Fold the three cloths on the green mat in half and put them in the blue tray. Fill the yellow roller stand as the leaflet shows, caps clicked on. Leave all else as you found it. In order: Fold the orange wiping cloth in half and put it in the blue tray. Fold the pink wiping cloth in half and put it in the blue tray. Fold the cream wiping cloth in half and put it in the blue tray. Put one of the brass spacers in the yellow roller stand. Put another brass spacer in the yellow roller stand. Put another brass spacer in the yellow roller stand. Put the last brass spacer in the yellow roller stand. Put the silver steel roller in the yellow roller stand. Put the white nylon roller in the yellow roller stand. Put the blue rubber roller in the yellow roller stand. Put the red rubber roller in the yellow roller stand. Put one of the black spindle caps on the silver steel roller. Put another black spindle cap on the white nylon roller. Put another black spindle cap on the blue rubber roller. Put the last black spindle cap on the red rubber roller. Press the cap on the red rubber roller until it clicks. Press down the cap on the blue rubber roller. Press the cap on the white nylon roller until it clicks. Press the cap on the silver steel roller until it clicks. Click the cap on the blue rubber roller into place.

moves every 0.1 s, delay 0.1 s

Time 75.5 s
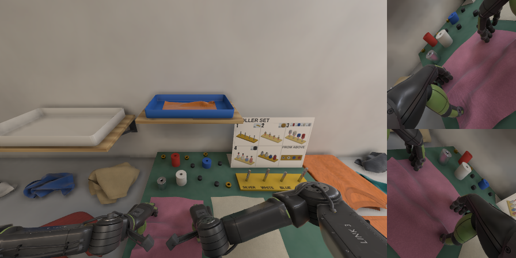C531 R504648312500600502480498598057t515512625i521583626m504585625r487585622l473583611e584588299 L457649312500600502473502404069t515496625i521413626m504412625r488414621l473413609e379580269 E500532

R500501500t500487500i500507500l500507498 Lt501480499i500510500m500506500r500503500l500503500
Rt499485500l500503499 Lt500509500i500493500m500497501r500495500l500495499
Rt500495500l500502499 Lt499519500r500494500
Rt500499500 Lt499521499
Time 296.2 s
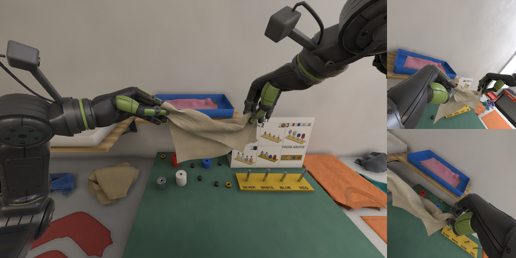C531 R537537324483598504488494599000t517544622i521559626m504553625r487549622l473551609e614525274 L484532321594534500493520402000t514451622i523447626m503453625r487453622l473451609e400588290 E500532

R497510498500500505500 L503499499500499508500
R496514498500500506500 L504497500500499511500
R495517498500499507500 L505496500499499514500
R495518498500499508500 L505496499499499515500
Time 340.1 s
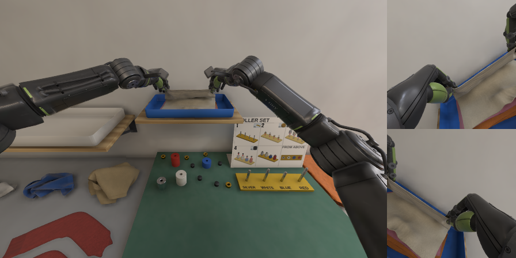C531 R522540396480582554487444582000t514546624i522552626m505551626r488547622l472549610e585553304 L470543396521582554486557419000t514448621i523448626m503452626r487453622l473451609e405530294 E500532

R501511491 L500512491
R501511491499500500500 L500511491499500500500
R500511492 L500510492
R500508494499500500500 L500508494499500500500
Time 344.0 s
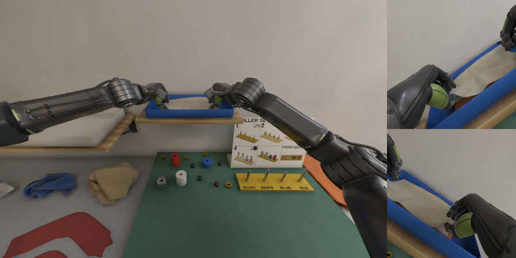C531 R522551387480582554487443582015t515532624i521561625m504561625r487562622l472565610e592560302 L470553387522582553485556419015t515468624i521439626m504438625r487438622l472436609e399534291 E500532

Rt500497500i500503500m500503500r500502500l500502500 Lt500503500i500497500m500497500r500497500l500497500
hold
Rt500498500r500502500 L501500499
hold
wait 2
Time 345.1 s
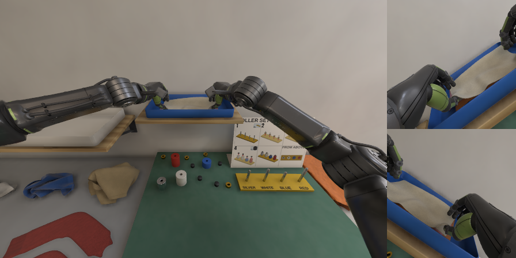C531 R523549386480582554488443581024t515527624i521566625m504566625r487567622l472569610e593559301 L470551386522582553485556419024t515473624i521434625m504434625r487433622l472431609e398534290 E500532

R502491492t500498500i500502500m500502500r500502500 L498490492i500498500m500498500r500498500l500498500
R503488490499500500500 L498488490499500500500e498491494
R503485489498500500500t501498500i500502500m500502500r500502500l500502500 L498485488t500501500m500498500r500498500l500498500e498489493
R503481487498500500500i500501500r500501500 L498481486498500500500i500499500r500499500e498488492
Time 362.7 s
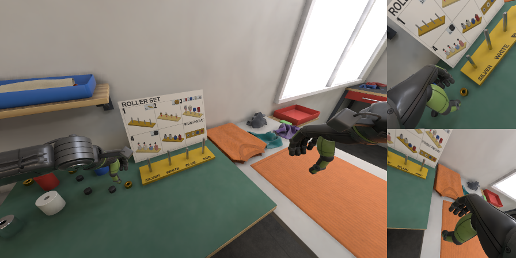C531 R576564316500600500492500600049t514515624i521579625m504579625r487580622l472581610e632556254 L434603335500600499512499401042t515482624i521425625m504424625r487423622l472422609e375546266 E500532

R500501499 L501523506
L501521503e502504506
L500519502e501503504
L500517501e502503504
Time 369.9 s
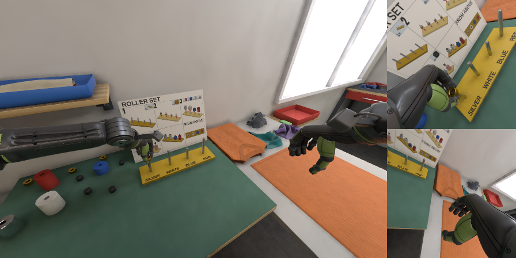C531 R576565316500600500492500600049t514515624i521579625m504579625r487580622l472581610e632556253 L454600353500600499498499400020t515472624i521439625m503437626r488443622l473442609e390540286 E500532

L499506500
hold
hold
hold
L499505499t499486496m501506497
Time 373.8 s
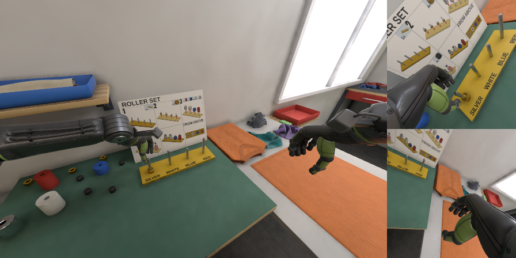C531 R576565316500600500492500600049t514515624i521579625m504579625r487580622l472581610e632556253 L454594353501600499498499400040t515480624i521426626m504426626r488426622l472423610e390537285 E500532

hold
hold
L491501496500498500500
L480502491500495500500
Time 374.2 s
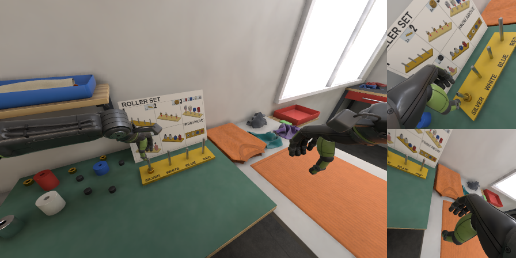C531 R576565316500600500492500600049t514515624i521579625m504579625r487580622l472581610e632556253 L453593353500600499498499400040t515480624i521426626m504426626r488426622l472423610e389537284 E500532

L471502487500493500500e483501480
L466503485500492500500
L464503485500492500500
L463504486500492500500
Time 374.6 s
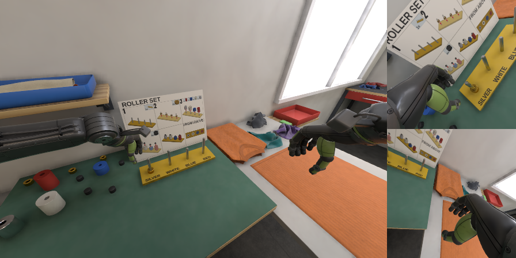C531 R576565316500600500492500600049t514515624i521579625m504579625r487580622l472581610e632556253 L440594347501600499509499400040t515480624i521426626m504426626r488426622l472423610e381540274 E500532

L463505487500493500500
L463505487500493501500
L463505488500493501500
L463506489500493500500
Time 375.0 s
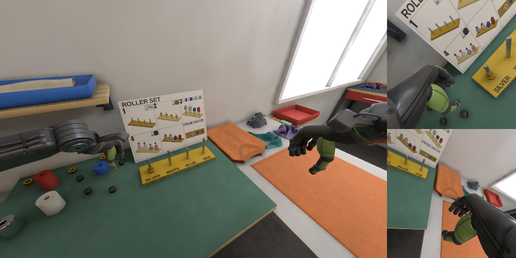C531 R576565316500600500492500600049t514515624i521579625m504579625r487580622l472581610e632556253 L424595342500600500520500402040t515480624i521426626m504426626r488426622l472423610e373546262 E500532

L463508489500493500500
L463508490500493500500
L463509491500493500500
L463510491500494501500
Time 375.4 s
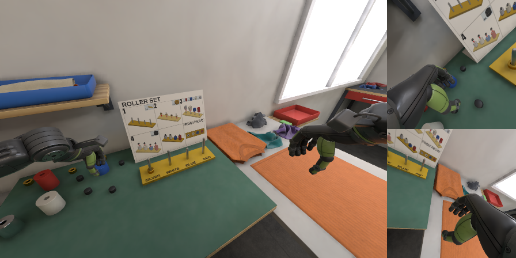C531 R576565316500600500492500600049t514515624i521579625m504579625r487580622l472581610e632556253 L408598337501600500531500405040t515480624i521426626m504426626r488426622l472423610e369552251 E500532

L463511491500494501500
L464511493500494500500
L472509495500496500500
L480507497500497500500
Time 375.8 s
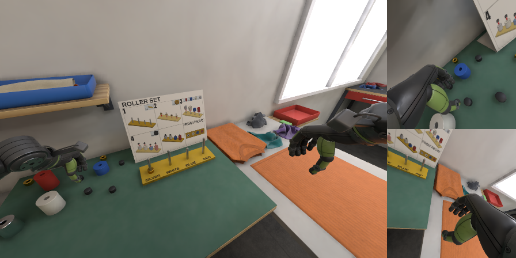C531 R576565316500600500492500600049t514515624i521579625m504579625r487580622l472581610e632556253 L392603334501600500539500408040t515480624i521426626m504426626r488426622l472423610e367557242 E500532

L491504498
hold
hold
L500500500
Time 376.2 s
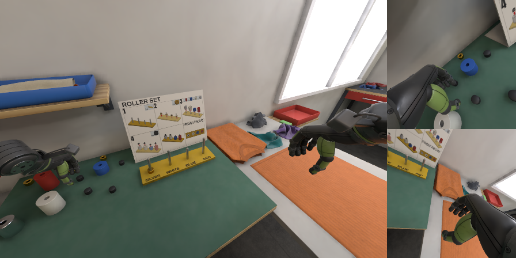C531 R576565316500600500492500600049t514515624i521579625m504579625r487580622l472581610e632556253 L388604333501600500541500409040t515480624i521426626m504426626r488426622l472423610e367557241 E500532

hold
L499501501
L496506506500499500500
L493510513t500501500r500499500
L488513519500498500500
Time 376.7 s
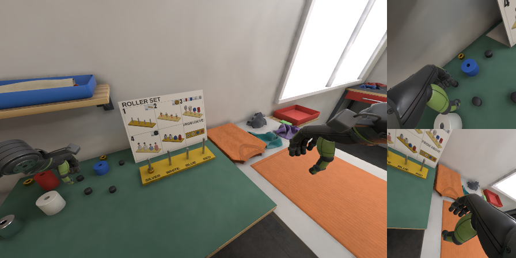C531 R576565316500600500492500600049t514515624i521579625m504579625r487580622l472581610e632556254 L386606336501600500541500409040t515481624i521426626m504426626r488426622l472423610e367556243 E500532

L484514523500498500500i500499500l500499500e504491518
L481512524500498501500
L479508524500498501500m500499500
L478508523500498500500
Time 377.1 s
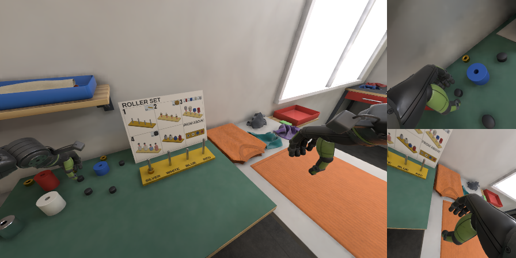C531 R576565316500600500492500600049t514515624i521579625m504579625r487580622l472581610e632556253 L378611347500600499544499410041t515481624i521425626m504425626r488425622l472423610e369554252 E500532

L477506522
L474506518
L473506513
L477505508
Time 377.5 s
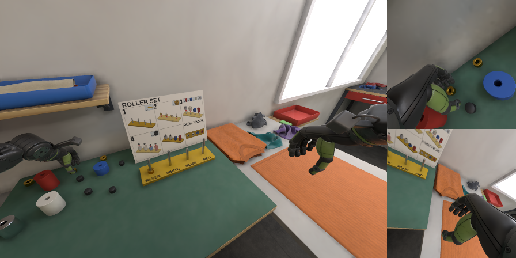C531 R576565316500600500492500600049t514515624i521579625m504579625r487580622l472581610e632556253 L367614355501600499545499411041t515481624i521425626m504425626r488425622l472423610e371553258 E500532

L483503504
L492502501e501498502
Le501495502
hold
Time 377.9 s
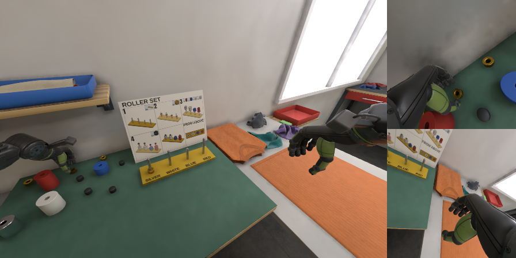C531 R576565316500600500492500600049t514515624i521579625m504579625r487580622l472581610e632556253 L363614356501600499545499411041t515481624i521425626m504425626r488425622l472423610e371552260 E500532

hold
L500507499
L501513500
L502515500
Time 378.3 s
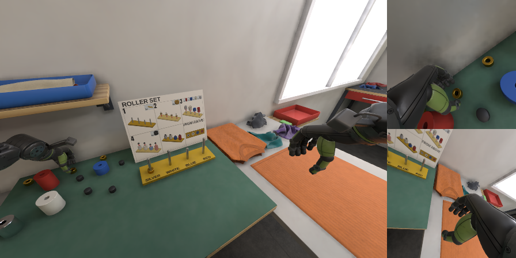C531 R576564316500600500492500600049t514515624i521579625m504579625r487580622l472581610e632556254 L363617356501600499545499411041t515481624i521425626m504425626r488425622l472423610e372552260 E500532

L502513500
L501508499
L500502500
hold
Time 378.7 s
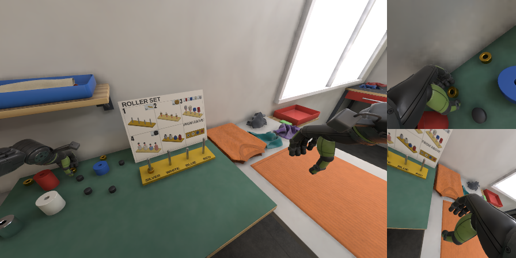C531 R576565316500600500492500600049t514515624i521579625m504579625r487580622l472581610e632556253 L363620356501600500545499411041t515481624i521425626m504425626r488425622l472423610e372553261 E500532

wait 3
Lt500495500i500506500m500506500r500506500l500503499
hold
Lt500495500i500506500m500506500r500506499l500504500
Lt500496500i500506500m500506500r500506499l500506500
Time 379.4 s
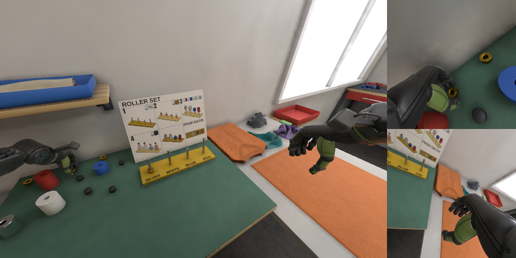C531 R576565316500600500492500600049t514515624i521579625m504579625r487580622l472581610e632556253 L363620356501600500545499411031t515476624i521431626m504431626r488431622l472426609e372553261 E500532

Lt500496500i500506500m500506500r500505500
Lt500496500i500506500m500506500r500504500l500505500
Lt500496500i500506500m500506499r500504500l500505500
Lt500499500i500502500m500502499r500507500l500508500
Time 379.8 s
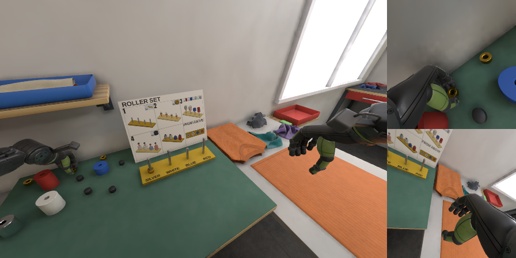C531 R576565316500600500492500600049t514515624i521579625m504579625r487580622l472581610e632556253 L363620356501600500545499411022t515474625i522437626m504436626r488437621l472433609e372553261 E500532

Lt501490497i499504498m501503498l500508500
Lt502482495i499507497m501504498
Lt502478493i499510496m501506498
Lt501483495i499509497
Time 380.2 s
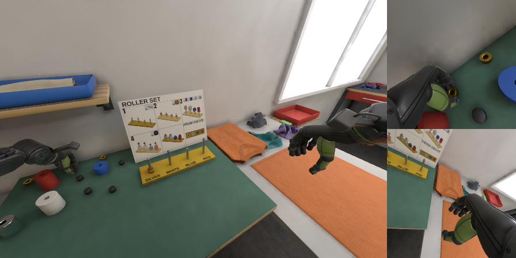C531 R576565316500600500492500600049t514515624i521579625m504579625r487580622l472581610e632556253 L363620356501600500545499411019t516471624i521438625m504436626r488443622l472441609e372553261 E500532

Lt500487497r500501500
hold
Lt500487496
Lt500486496i500508498
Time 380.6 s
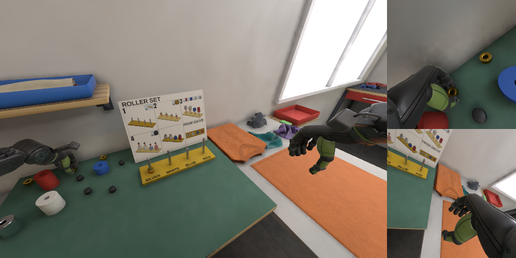C531 R576565316500600500492500600049t514515624i521579625m504579625r487580622l472581610e632556253 L363620356501600500545499411020t516472624i521438625m504436626r488443622l472441609e372553261 E500532

hold
L500498499
L501493499
L502488499
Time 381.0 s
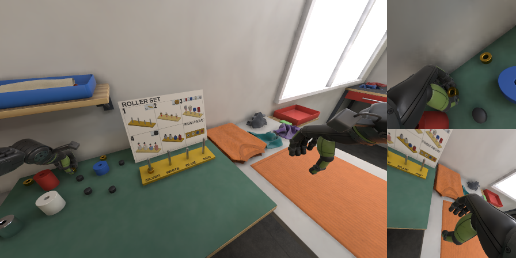C531 R576565316500600500492500600049t514515624i521579625m504579625r487580622l472581610e632556253 L363619356501600500545499411020t515471624i521438625m504436626r488443622l472441609e372553260 E500532

L503486499
L509487496t500485495i499509497m500507497
L519488493t501483495i499510497m500508497
L525490489t501481494i499511497
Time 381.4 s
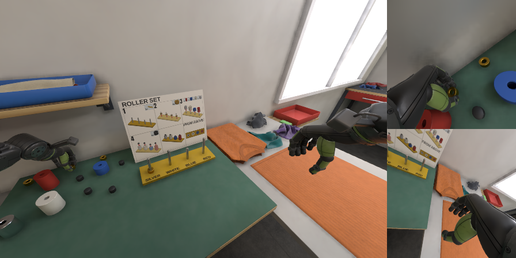C531 R576565316500600500492500600049t514515624i521579625m504579625r487580622l472581610e632556253 L368613355501600500545500411019t515471624i521438625m504436626r488443622l472441609e371552258 E500532

L528492484t501480494
L529493481500502500500i499511496
L530493478500504500500m501509497
L532492478500505500500
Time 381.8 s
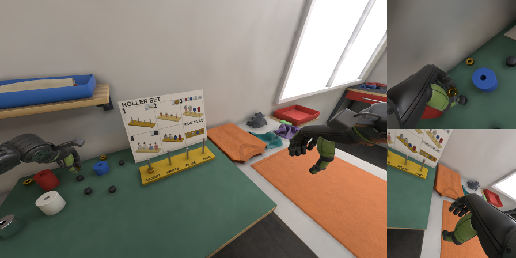C531 R576565316500600500492500600049t514515624i521579625m504579625r487580622l472581610e632556253 L380609347500600500542500409019t515471624i521438625m504436626r488443622l472441609e369553251 E500532

L535489479499506499500
L539486481499507499500
L544484483500509500500
L545483490500509500500
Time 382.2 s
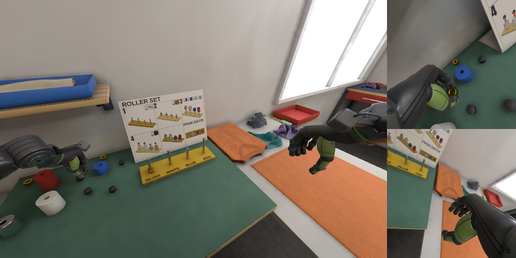C531 R576565316500600500492500600049t514515624i521579625m504579625r487580622l472581610e632556254 L397603338500600500532500405019t515471624i521438625m504436626r488443622l472441609e368554248 E500532

L544484499499509500500e504486516
L543486506499509500500e507481523
L545486510500510499500e511480528
L546487512499509499500
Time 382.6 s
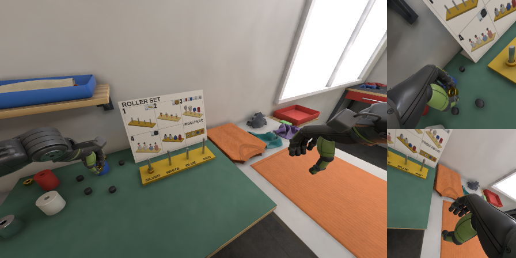C531 R576565316500600500492500600049t514515624i521579625m504579625r487580622l472581610e632556253 L417596340500600500519500402019t515471624i521438625m504436626r488443622l472441609e371547257 E500532

L547487513500509500500t500484495i500509497m500508497
L546489513500509500500t500487496i500507498m500507497
L545491513500508499500t500485496i500509498m500508497
L543495512500508499500t501482495i499509497e523484530
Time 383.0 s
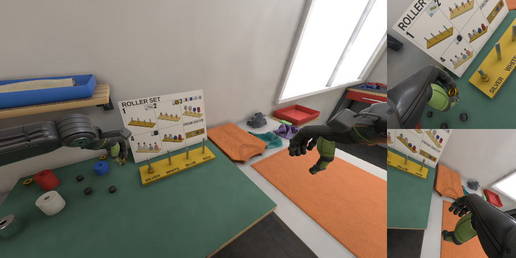C531 R576565316500600500493500600049t514515624i521579625m504579625r487580622l472581610e632556253 L437591345500600499506499400019t515471624i522438626m503436626r488443622l472441609e379539272 E500532

L541498512500507500500t501480493i499510496m501509496e522488528
L538500513501506500500e523492527
L537501514501506500500t501481494e524493526
L534501515500505500500e524495524
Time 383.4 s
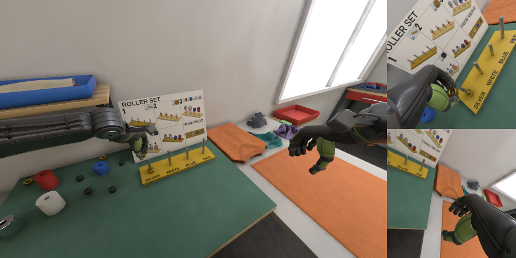C531 R576565316500600500492500600049t514515624i521579625m504579625r487580622l472581610e632556253 L454591351500600500496499400018t515470624i522438625m504436626r488443622l472441609e390535284 E500532

L533502516500505499500t500488497i499507498m500508497e526496523
L532503516500505499500
L530504516501504500500t500486496
L525504515501503500500t500487496m501507497
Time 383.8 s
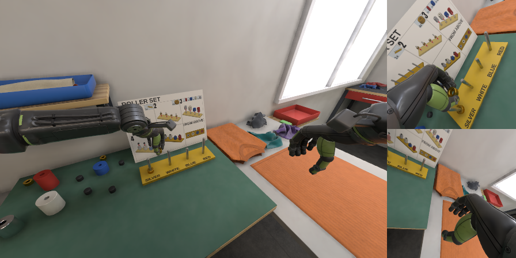C531 R576565316500600500493500600049t514515624i521579625m504579625r487580622l472581610e632556253 L469591359500600499488499401019t515471624i521438625m503436626r488443622l472441609e401534294 E500532

L518504511500503500500
L510502506
L503501502
hold
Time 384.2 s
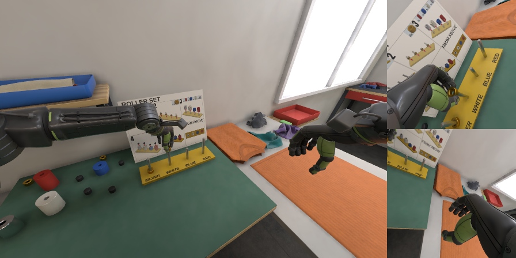C531 R576565316500600500492500600049t514515624i521579625m504579625r487580622l472581610e631556253 L474592362500600499486499401019t515471624i521438625m503436626r488443622l472441609e406535297 E500532

hold
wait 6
L500502499
L500504500
L500505500
